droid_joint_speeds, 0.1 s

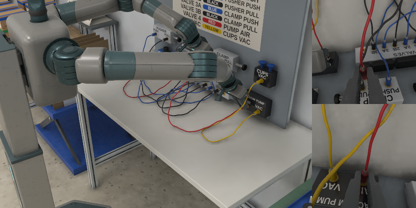R joints 92 37 -121 81 -119 35 -120, 824 -292 68, 58 6 -82, -10 99 1, 13. L joints 101 -8 -107 74 -111 75 -87, 737 -150 237, 57 6 -82, -10 100 0, 13. Torso joints 798. Base. Camera -260 -1380 979, 43 75 -51, 86 -51 -3

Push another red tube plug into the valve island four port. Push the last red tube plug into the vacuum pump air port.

[-0.02, -0.04, 0.00, -0.10, 0.10, -0.02, -0.11, 1.00, -0.01, -0.01, 0.00, -0.04, 0.00, -0.01, -0.03, 1.00, 0.000, -0.003, 0.000, -0.01]
